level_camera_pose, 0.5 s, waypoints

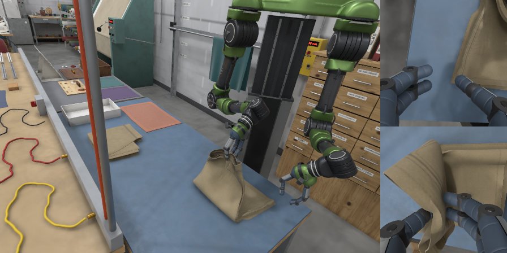R 219 551 786, -22 96 -18, 76 29 59, 3, tips 0 -12 145, 12 8 146, -12 8 146. L 447 630 645, -27 96 -4, -68 -16 71, 30, tips 0 24 145, 12 -23 146, -12 -23 146. Base. Camera 737, 4 47 88, 100 -8 0
R555638446478596482576529559003t500500500i500500500m500500500 L612658411473596496432484571030t500500500i500500500m500500500 B500500500

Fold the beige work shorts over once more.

R569645457473594479574534558000t500525487i500482491m500481491 Li500499500m500499500
